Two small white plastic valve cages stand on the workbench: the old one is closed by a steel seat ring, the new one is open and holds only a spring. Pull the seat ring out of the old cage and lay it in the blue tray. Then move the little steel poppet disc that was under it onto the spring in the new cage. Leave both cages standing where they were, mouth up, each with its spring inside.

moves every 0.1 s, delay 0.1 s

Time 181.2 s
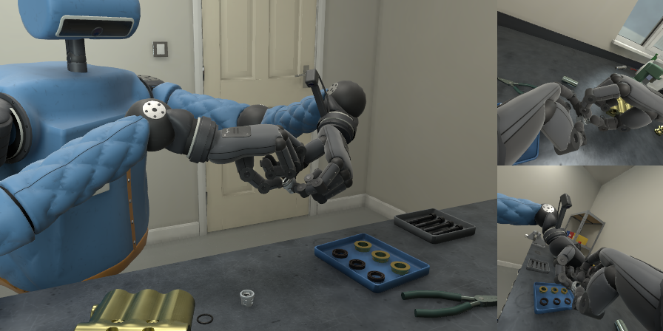C516 R517551416555581521583445490003t517531609i525556609m506545564r486543556e416552358 L518555417424558471452480586002t515469607i525444609m506456565r487459558e506547516

hold
R498495500
hold
R498494500 Lt507479488r500499499
R497494500
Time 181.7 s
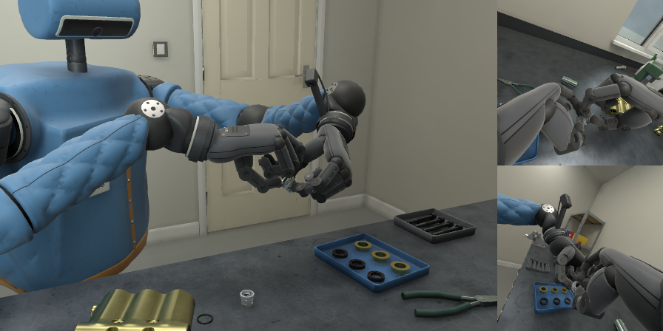C516 R517551416555581521583445490002t517532609i525556610m506545564r486543556e416552357 L518555417424558471452480586002t515469607i525444609m506455563r487458557e506547516

R497493500
R497493500
R497492500
R497492500
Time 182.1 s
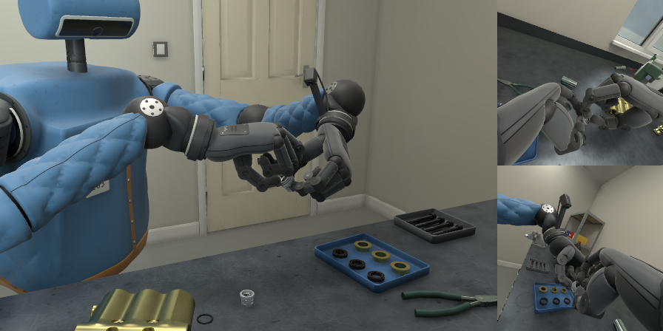C516 R516550416555581521583446490002t517532609i525556610m506545564r486543556e415552357 L518555417424557471453480586003t515469608i525444609m506455563r486457556e506547516

R496492500
R496491500
R496491500
R498496501
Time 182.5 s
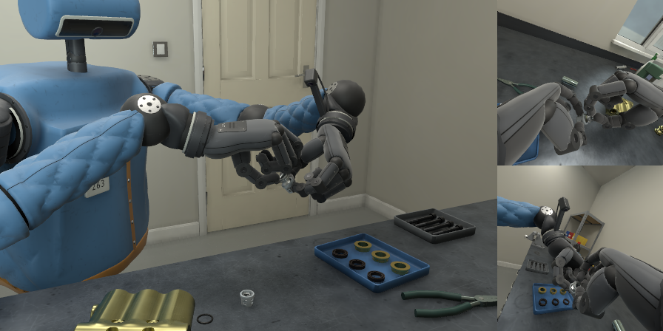C516 R515548415556580521583445490002t516532610i525556610m506545564r486543556e415551357 L519556417424558471452480586002t515469608i525444609m506455563r486457556e506548516

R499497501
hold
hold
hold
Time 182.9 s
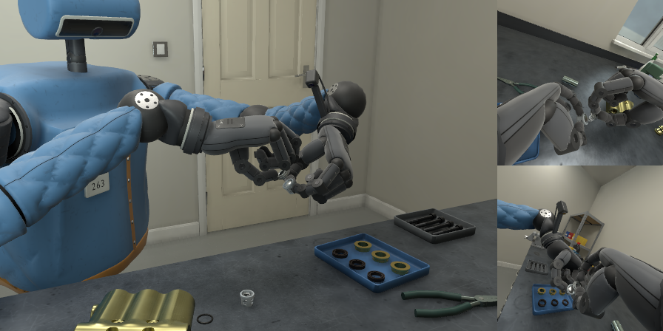C516 R515548415556580521583445490002t516532610i525556610m506545564r486543556e415550357 L519556417424558471452480586002t515469608i525444609m506455563r486457556e506548516

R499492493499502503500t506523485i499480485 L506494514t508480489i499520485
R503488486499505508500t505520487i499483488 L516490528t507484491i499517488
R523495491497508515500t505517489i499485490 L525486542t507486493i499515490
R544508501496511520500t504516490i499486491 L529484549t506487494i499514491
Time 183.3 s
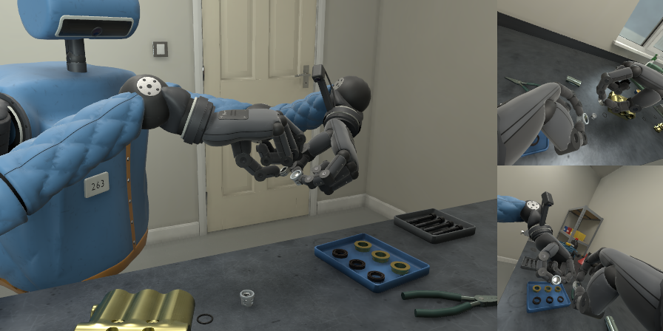C516 R519546410547587516588455485002t517532609i525557610m506545564r486543556e421546358 L525552427424558471452480586003t516469608i525444609m506455563r486457556e509547523

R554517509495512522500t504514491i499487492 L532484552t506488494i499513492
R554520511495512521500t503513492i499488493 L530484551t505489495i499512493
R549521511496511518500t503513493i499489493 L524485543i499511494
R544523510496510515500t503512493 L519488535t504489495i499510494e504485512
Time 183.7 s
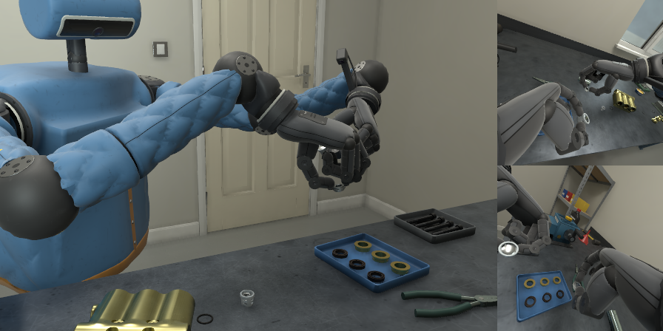C516 R541555414519598505594483471002t517532608i525557610m506545564r486543556e447539376 L538546448424557470452480586004t517470609i525445609m506455563r486457556e512544534

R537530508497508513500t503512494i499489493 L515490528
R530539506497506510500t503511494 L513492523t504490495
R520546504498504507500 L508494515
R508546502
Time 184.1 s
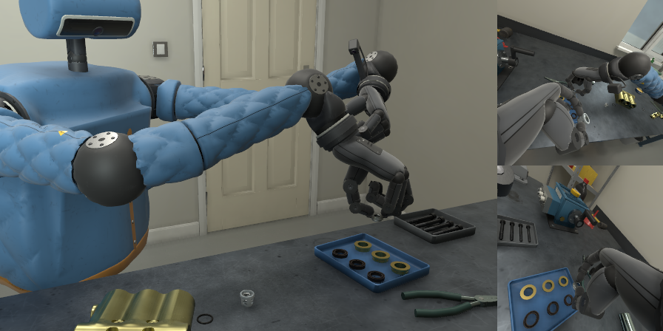C516 R554571416502600500593498463003t517532608i525557610m506545564r486543556e460540392 L545543458424557471452480586004t517471608i525445609m506455563r486457556e513540538

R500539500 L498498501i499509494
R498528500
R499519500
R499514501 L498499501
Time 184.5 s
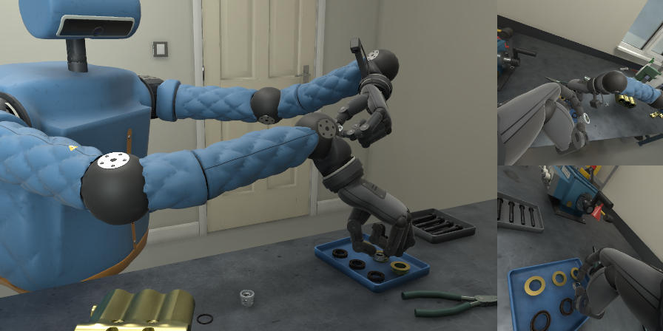C516 R555584416502600500593498463003t517532608i525557610m506545564r486543556e459546392 L545543458424557471452480586004t517471608i525445609m506455563r486457556e513539538

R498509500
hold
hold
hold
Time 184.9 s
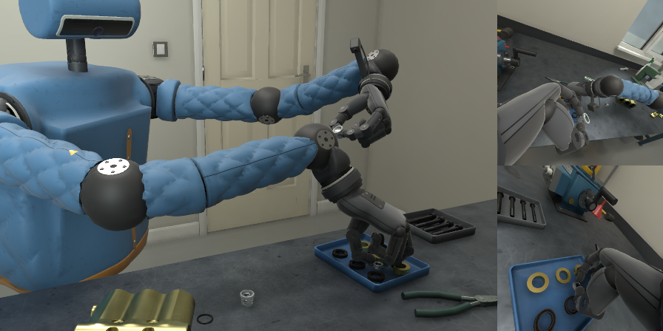C516 R554587416503600500593497462003t517532608i525556610m506545564r486543556e459547392 L545543458424558471452480586004t517471608i525445609m506455563r486457556e513539538

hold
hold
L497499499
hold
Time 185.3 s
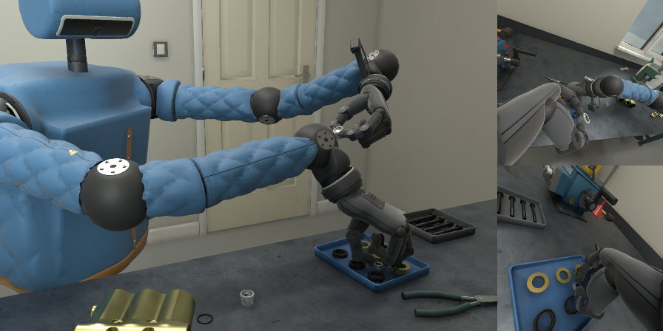C516 R554587416503600500593497462003t517532608i525556610m506545564r486543556e459547392 L545543458424557471452480586004t517470608i525445609m506455563r486457556e513539537

hold
hold
Rt501506498i499495497
Rt500501500i500499500
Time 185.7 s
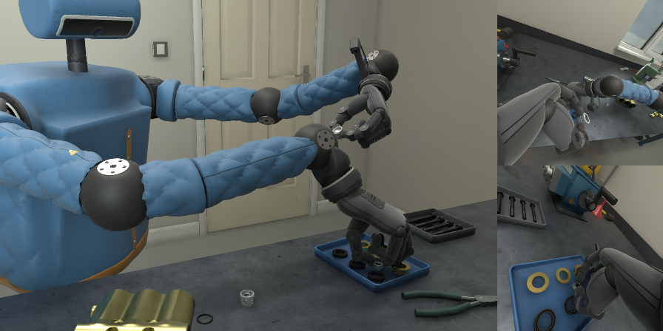C516 R554587416503600500593497462003t517531608i525556610m506545564r486543556e459547392 L544543458424557471452480586004t518470608i525445609m506455563r486457556e513540537

Rt500499500i500501500
Rt500498500i500502500
Rt500497499i500503500
Rt500497500i500504501
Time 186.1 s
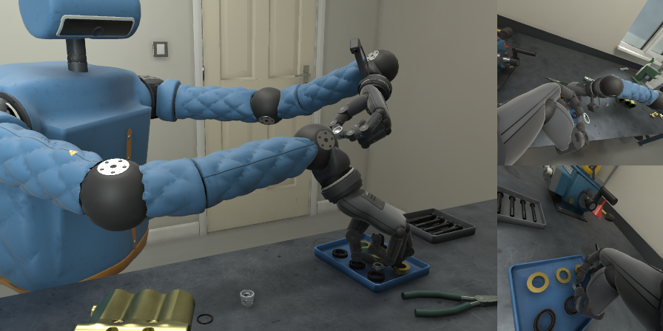C516 R554587416503600500593497462005t517530608i525557609m506545564r486543556e459547392 L544543458424557471452480586004t518470608i525445609m506455563r486457556e513540537

Rt500499500i500505501
Rt500501500
Ri500504501
hold
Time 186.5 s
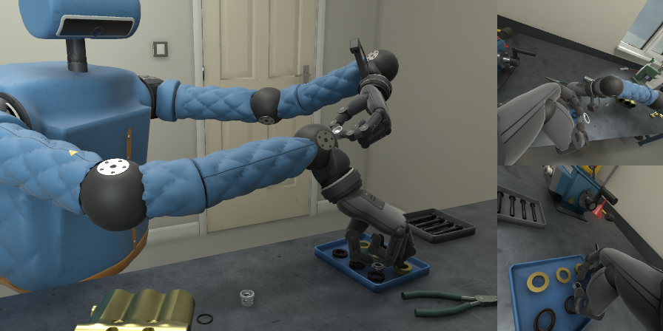C516 R554587416503600500593498462007t517529608i525560609m506545564r486543556e459547392 L544543458424558471452480586004t518470608i525445609m506455563r486457556e513540537

R498492500i500503501
R497480500500500499500
R494464500500499497500m500499503r500499502
R487454500501498496500t500501500i500499499m500499506r500499505
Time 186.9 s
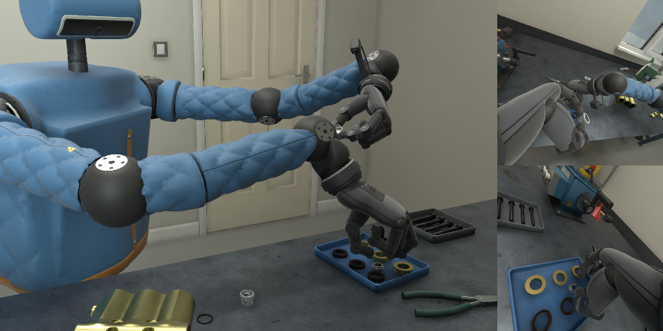C516 R553579416504600500593496463008t517529608i525563610m506545564r486543557e458544390 L545543458424557471452480586004t518470608i525445609m506455563r486457556e513540537

R479449500502496493500m500498507r500499505 L493501495500500498500
R471451498502494489500m500500507r500499505e478495470 L485506485502500494500
R463457497502492486500m500500505r500499505 L477512474504500489500
R457463497503490484500r500499504 L471517465505501485500
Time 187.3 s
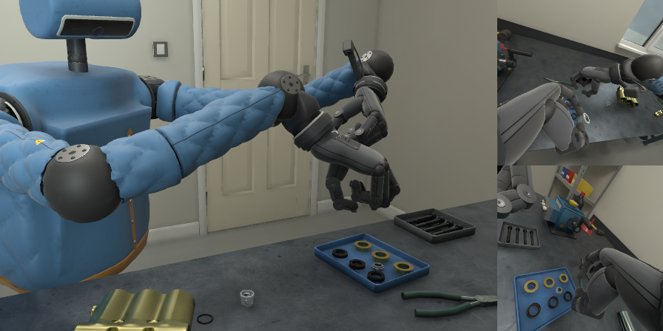C516 R543559415520598503594482471006t517530608i525562609m506544573r487541563e448540377 L540547452429565473451482585004t518470608i525445609m506455563r486457556e513542537

R453468498504489483500m500500502r500499503 L467520461506501483500
R450473497504489482500 L465522460506500482500
R452478498504490482500 L466524461506500481500e496501483
R459484499504491484500 L467527462507500480500
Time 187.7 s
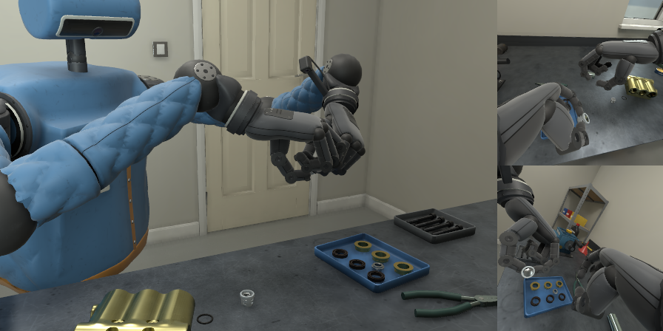C516 R523547414545589513589458483006t517530608i525562609m506544575r487540566e427544361 L526558434449584481448487584004t518471608i525444609m506455563r486457556e511545531

R467489500503492488500 L472531467507500479500
R475492500502494491500 L477538473508500477500
R484495501501496494500 L484540483508500477500
L490537492507500479500
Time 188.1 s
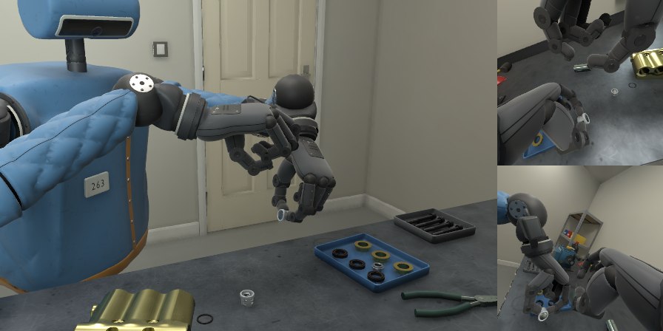C516 R512543414556581520583445489006t517530608i525562609m506544575r487540566e413546356 L517574422479598492445495583004t518471608i525444609m506455563r486457556e509546523

L496531499506500483500
L498524501505500488500
L498516501503500491500
L498511500502500493500
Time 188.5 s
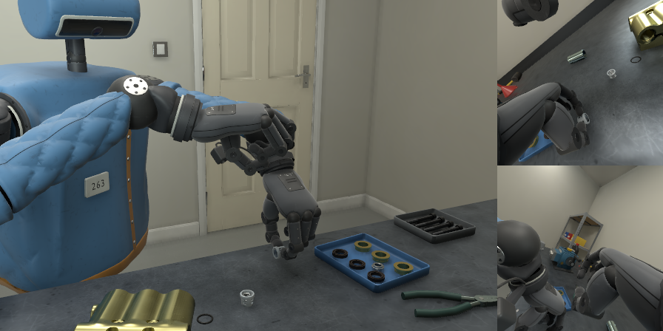C516 R512543414556580520583445490006t517530608i525562609m506544575r487540566e412546355 L517586422499600500444500583004t518471608i525444609m506455563r486457556e507548520

L498507501503500492500e498497495
L497502501504500488500e498492492
L496499501505500486500t502490495i499509495
R499499501 L496499501505500487500
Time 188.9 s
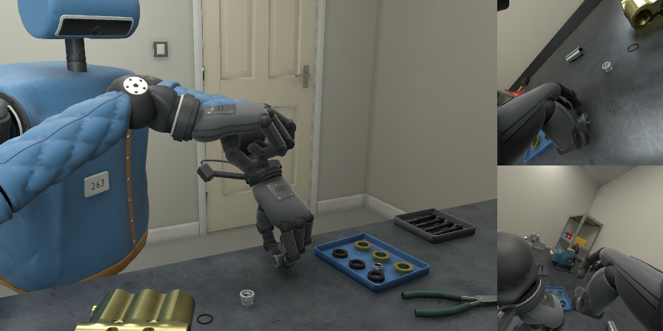C516 R512543414556581520583445490006t517530608i525562609m506544575r487540566e412546355 L517587422516599505444504583004t518471608i525444609m506455563r486457556e507546518

L496499500505500487500
L497500501505500488500
L497500501504500491500
L498500501503500494500
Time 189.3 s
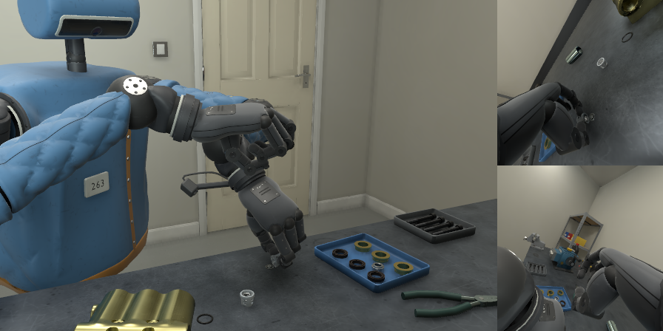C516 R512543414556580520583445490006t517530608i525562609m506544575r487540566e412546355 L516587421532594512446508583004t518471608i525444609m506455563r486457556e505543514

L498500501502500495500
L498500502502500495500
L499500502502500497500
L499500501501500499500
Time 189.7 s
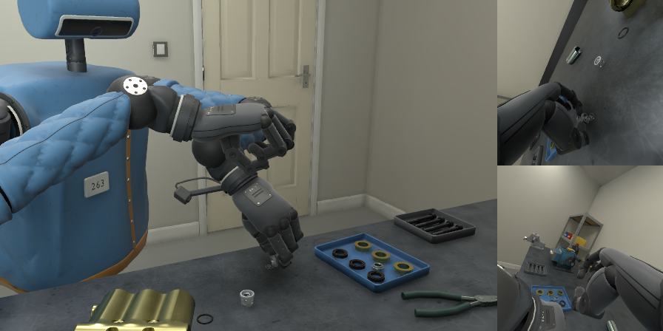C516 R512543414556581520583445490006t517530608i525562609m506544575r487540566e412546355 L516586421538591514446510584004t518471608i525444609m506455563r486457556e504542512

hold
hold
hold
hold
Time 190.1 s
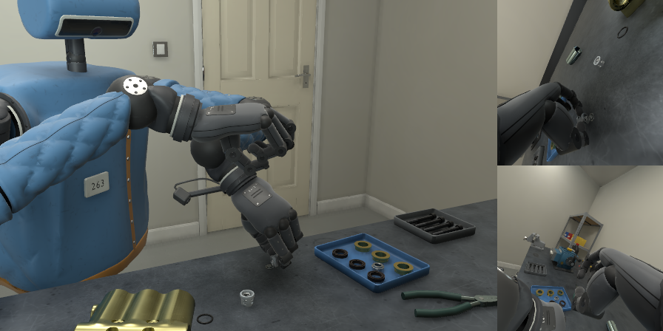C516 R512543414556581520583445490006t517530608i525562609m506544575r487540566e412546355 L516586421538591514446510584004t518471608i525444609m506455563r486457556e504542512

hold
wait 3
Rt500496500i500504500 L500499502499500504500
L501499503497500509500
L503499504494500516500
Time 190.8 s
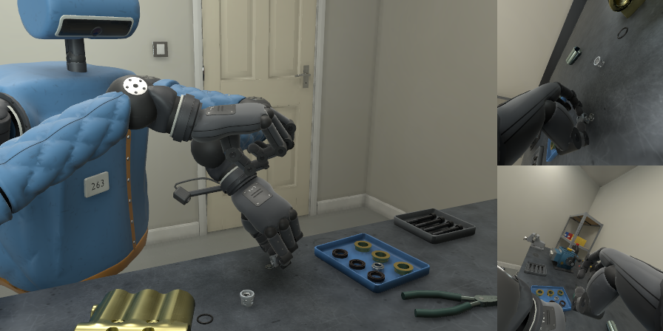C516 R512543414556580520583445490008t517529608i526564609m506544575r487540566e412546355 L516586421535593513446508584004t518471608i525444609m506455563r486457556e505543513

R499498502 L505500504491500522500
L506500503490500526500
L505497503490500527500e505513517
L502485502491500523500e504505512
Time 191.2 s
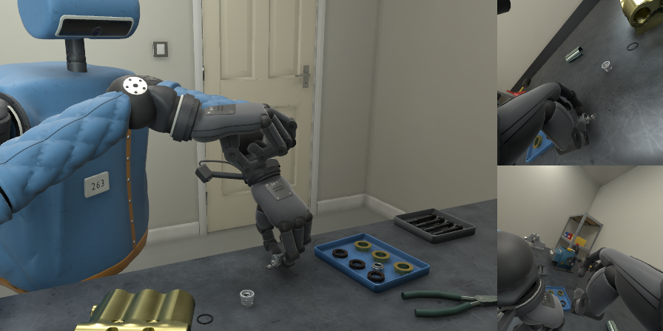C516 R512543414556581520583445490011t517527608i526566609m506544575r487540566e412546355 L517587422502600501444500583004t518471608i525444609m506455563r486457556e507549521

L501473501492500519500e502499506
L501464500492500521500e501496501
L502460499491499525500
L504461497490499527500
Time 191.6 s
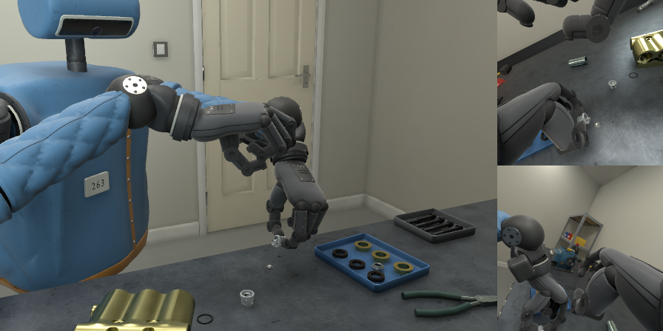C516 R512543414556580520583445490011t517527608i526566609m506544575r487540566e412546355 L517575421469594488445492583004t518471608i525444609m506455563r486457556e508547522

L504465496490500528500
L504471496490500527500
L503476495491499524500
R499500502 L503482496493499519500
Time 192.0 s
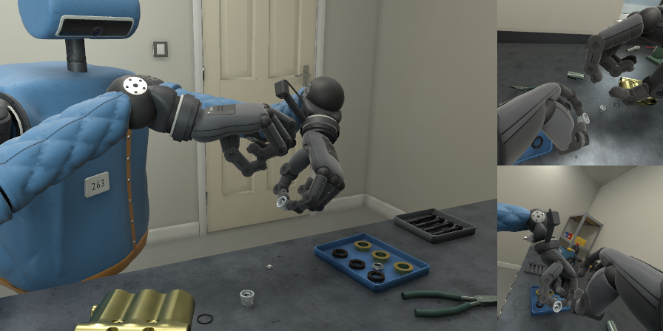C516 R512543414556581520583445490011t517527608i526566609m506544575r487540566e412546355 L518561418435572476450483585004t518471608i525444610m506455563r486457556e506548518

R500501502 L502487497495500514500
R503505503 L500493499497500508500
R505508504
R504506503 L499498502
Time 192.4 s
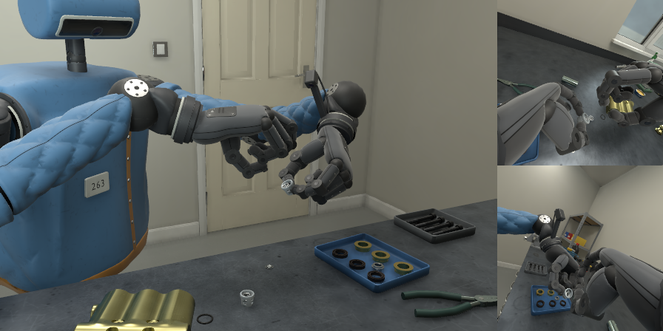C516 R513545414556580520583445490012t517527608i526566609m506544575r487540566e413548356 L518556416423557471453480586004t518471608i525444610m506455563r486457556e505548515

hold
hold
Lt501490496
L499499502
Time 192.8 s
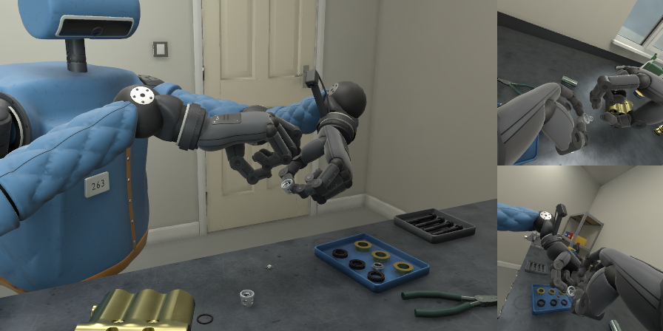C516 R514546415556580520583445490012t517527608i526566609m506544575r487540566e413548356 L518556416423558471453480586004t518471608i525444610m506455563r486457556e505548515

hold
hold
hold
hold
